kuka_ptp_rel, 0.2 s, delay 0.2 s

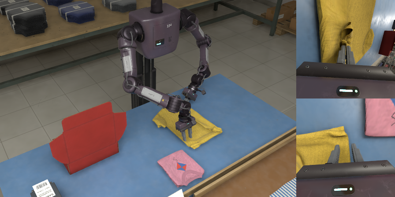R joints 39 20 -35 66 -72 -55 96, 583 -151 57, 21 5 -98, 0 -100 -5, 32. L joints -7 42 -38 110 -37 -16 96, 326 28 31, 21 -71 -68, 0 -69 72, 2. Torso joints 821. Base. Camera 1588 -1091 1350, -67 45 -60, 56 83 -1

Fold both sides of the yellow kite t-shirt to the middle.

L: PTP_REL {A1 0.77, A2 -1.28, A3 -1.77, A4 3.59, A5 0.75, A6 -9.83, A7 0.53}
L: GRIP(1.0)
